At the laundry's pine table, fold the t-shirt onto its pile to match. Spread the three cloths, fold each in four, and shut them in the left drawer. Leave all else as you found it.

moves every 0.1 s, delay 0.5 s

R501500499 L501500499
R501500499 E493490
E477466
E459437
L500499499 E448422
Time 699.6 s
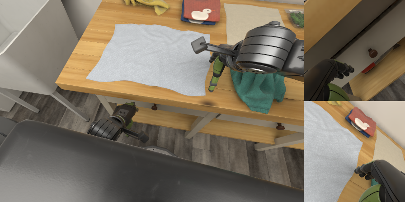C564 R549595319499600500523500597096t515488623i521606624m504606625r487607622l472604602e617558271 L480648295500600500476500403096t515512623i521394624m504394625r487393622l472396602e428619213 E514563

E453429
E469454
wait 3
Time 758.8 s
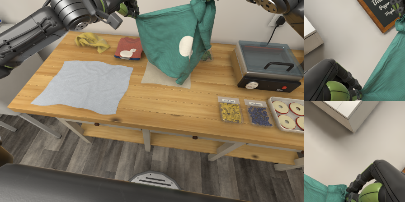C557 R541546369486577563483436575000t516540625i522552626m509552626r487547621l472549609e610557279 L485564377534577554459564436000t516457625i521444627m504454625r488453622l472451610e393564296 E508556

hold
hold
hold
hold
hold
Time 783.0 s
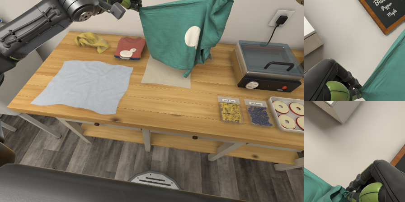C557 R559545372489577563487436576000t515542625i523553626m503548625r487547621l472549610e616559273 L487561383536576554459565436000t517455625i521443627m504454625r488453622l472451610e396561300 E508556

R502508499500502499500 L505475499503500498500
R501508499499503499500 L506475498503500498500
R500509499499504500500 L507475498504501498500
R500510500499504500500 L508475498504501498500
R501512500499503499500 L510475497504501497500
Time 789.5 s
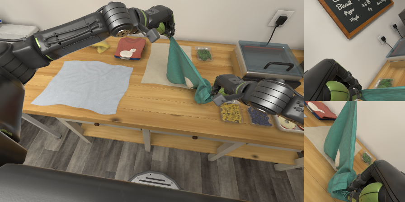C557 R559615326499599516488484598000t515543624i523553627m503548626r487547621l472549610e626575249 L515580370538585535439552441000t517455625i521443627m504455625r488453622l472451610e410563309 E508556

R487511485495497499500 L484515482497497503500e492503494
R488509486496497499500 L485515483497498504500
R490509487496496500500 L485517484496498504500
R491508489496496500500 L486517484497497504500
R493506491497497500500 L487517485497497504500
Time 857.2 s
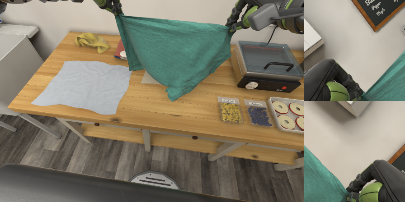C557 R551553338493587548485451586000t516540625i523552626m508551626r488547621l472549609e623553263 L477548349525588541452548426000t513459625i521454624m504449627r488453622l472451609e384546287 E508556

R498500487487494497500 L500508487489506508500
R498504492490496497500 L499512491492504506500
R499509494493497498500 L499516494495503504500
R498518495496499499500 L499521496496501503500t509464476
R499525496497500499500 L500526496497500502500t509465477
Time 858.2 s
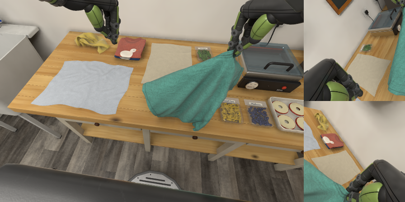C557 R549558320497599511467489594000t515541625i523552626m508552626r488547621l472549609e622546264 L475559332507599508433511427000t512451622i521456623m504448627r488453622l472451609e386542289 E508556

R502520508499503499500 L502520507499496501500t503502500
R502519510499503499500 L503520510499497500500t503500499i501498500
R502519512499503500500 L503520512499497500500t503499499i501499500m500503498
R502518514500503500500 L502520514499496501500t503500500i501497501e510506511
R503518515499503500500 L503518515500496501500t502501500e509506511
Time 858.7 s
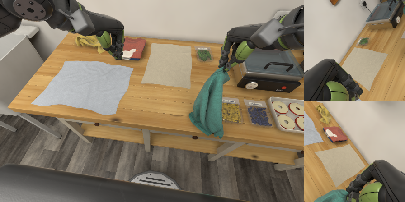C557 R550571321497600507469493595000t515541625i523552626m508552626r488547621l472549609e623552263 L475573333505600505435507424000t511454624i521452625m504447627r488449622l472447609e385547289 E508556

R503518516499503500500 L504518517500496501500i501496501m500502499e512506513
R503518517499503500500 L503519518499496501500
R503518518499503499500 L503518518499496500500t502500500i501497501
R504517519499503499500 L504518519499496500500
R503517520500503500500 L504518519500497501500
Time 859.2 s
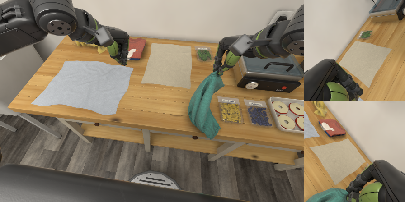C557 R551581328499600505475495597000t515541625i523552626m508552626r488547621l472549609e622557264 L476584339503600504440505420000t511455623i522453625m503447626r488449622l472447609e387551292 E508556

R504517520500503500500 L504518519500497501500i501497501
R504517519499503500500 L504518519499496500500t501500500i501497501
R503517519499503500500e489506513 L504518520499496500500
R503518518499503500500e489505513 L503518519499496501500t501501500i501497501
R503517518500503500500 L503518518500496501500
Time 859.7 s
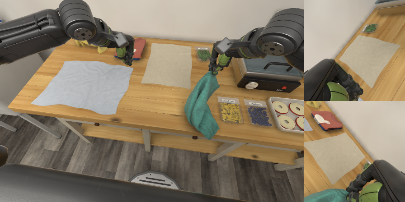C557 R553591339500600502480498598000t516541625i523552626m508552626r488547621l472549609e620561268 L478593350502600502446502416000t511455622i522453625m503447626r488449622l472447609e392554296 E508556

R503518516500503500500 L503518516500497500500
R503517515500503500500 L503518515500497500500t501500500
R503517515 L503518515500497500500
R503518515500502500500 L503518515
R503518516500503499500 L503518515501498500500
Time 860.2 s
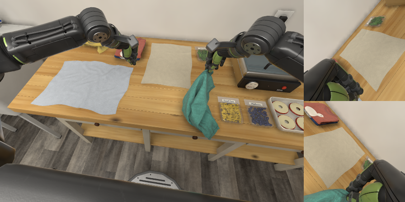C557 R555600350500600500485500599000t516541625i523552626m508552626r488547621l472549609e616564272 L480603361500600500452500412000t511455622i523452625m503447626r488449622l472447609e398558301 E508556

R503518516500503500500 L503517516501497500500e519506510
R502517515501502500500 L502518515
R503517515501503500500 L503517516500498500500
R502517515 L503518515500497500500
R503518516500503500500 L503517515
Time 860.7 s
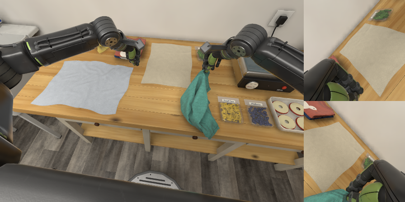C557 R556610359500600500490500599000t516541625i523553626m508552626r488547621l472549609e612568276 L482613370500600499456500410000t512455622i523451625m503448626r488449622l472447609e404563305 E508556

R503518516 L503518515501498500500
R503517515501503500500 L502518516500498500500
R503517515501503500500 L503517516500498500500
R502516515500502500500 L503516514501497500500
R502515514500502500500 L503514513
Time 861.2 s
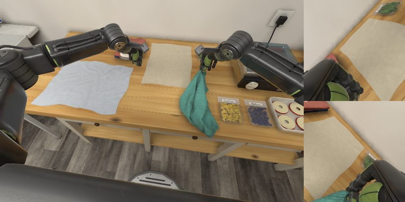C557 R558620368500600500494500600000t516541625i523553626m508552626r488547621l472549609e607572279 L484622379500600499460499408000t512455622i523451625m503448626r488449622l472447609e411566308 E508556

R502512511501502500500 L502512511500498500500
R501508507 L501509507
R500505504500501500500 L501506503
R500502501500501500500
hold
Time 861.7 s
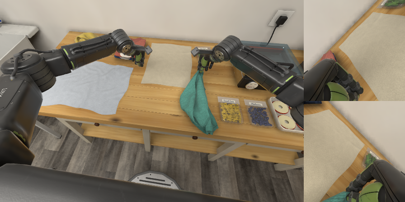C557 R560630378500600499499501600000t516541625i523553626m508552626r488547621l472549609e598576285 L485633389500600500464500407000t512455622i523451625m503448626r488449622l472447609e421572311 E508556

hold
hold
Li500499500
hold
hold
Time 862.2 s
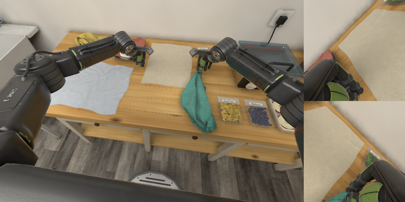C557 R560633381500600500501500600000t516541625i523553626m508552626r488547621l472549609e595577286 L486636392500600499465499406000t512455622i523451625m503448626r488449622l472447609e425573312 E508556

L500499498
hold
Li501497501
L499499497
Lt501500500
R499497495501500500500 L498498496501500500500t500506501i502492502m500497500r500495500l499495501
R498493492 L496497495501501500500t500520502i502481503m499485501r499485501l498487502
R498487488502500500500 L493495492501502499500t500530502i503468503m500477500r500475500l499478501
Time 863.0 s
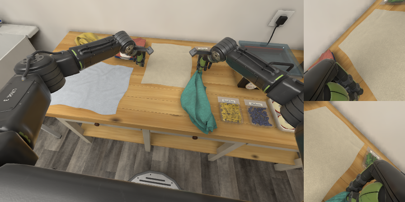C557 R560633381500600500501500600000t516541625i523553626m508552626r488547621l472549609e595577286 L486635393500600499465499406000t512455622i523452625m503448626r488449622l472447609e425573312 E508556

R497480484503499500500e508493497 L490493490502503499500t501525500i501473501m501477499r500481500l501478499
R495476481504499500500 L487491489503504499500t501514500i499482498r501490499
R494473480504499500500 L486490488503505498500t501505500i497493497m501494499r500494499l502493499
R493472480504499500500 L486490488502505498500i498498498
R493471480504499500500 L486491488502505499500t501500500i498500499r500497500
R493472481504499500500 L487491488503505499500
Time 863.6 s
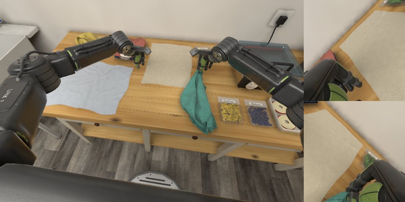C557 R560629378500600502501498600000t516541625i523553626m508552626r488547621l472549609e598577284 L484634391501600501463501407033t512478624i525431629m503429627r487429622l470429611e421573311 E508556

R493472482504499500500 L487492487503505498500t501499500m500501500e488496495
R492471483504499500500 L488492487502505498500
R492471484504500500500e502490501 L489491487502505499500t502499501
R492471485504500500500e501489502 L490492487503505499500
R492471486504499500500e501490502 L491493487503505499500t501500500
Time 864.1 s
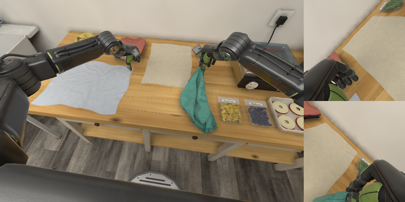C557 R556614369500599510499490599000t516541625i523552626m508552626r488547621l472549609e607573279 L477629386503600506455507411052t513487624i522420626m504420625r487420622l473418610e410571306 E508556

R492472487504499500500 L492493487502505499500
R492471488505499501500 L493492486502505498500
R492470490505499501500 L495493486503505498500
R493471491505499500500 L496494485503505499500
R492471491505499500500 L497494485502506498500
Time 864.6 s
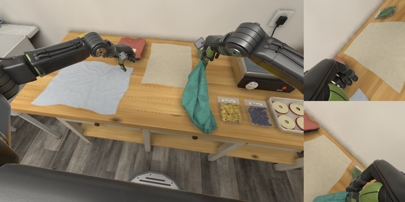C557 R552599362500598518498482598000t516541625i523552626m508552626r488547621l472549609e611567277 L471625381507599510447513416050t515486625i522420626m504421625r488420622l473418610e400569301 E508556

R492470492506498501500 L496494485502506498500
R491470492507498501500 L497495486502506498500
R491470492508498500500e496491505 L497495486502507498500
R489471493508498500500e495489506 L497495485502507497500
R489471494507499501500 L497495485502506497500
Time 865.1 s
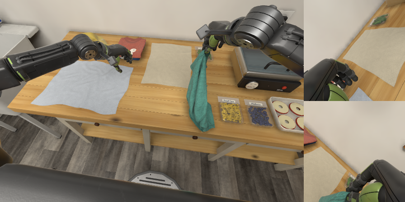C557 R548583357499596527496473596000t516541625i523552626m508552626r488547621l472549609e612562276 L468621374511598514440518422051t515486624i522420626m504421625r488420622l473418610e392567295 E508556

R488470494507499501500 L497495486502506498500
R488470495508498501500 L497495486502507498500
R487469495508498501500 L498495485502507498500
R487470495507498501500 L498496485502506498500
R486470496508498501500 L497496485502506497500
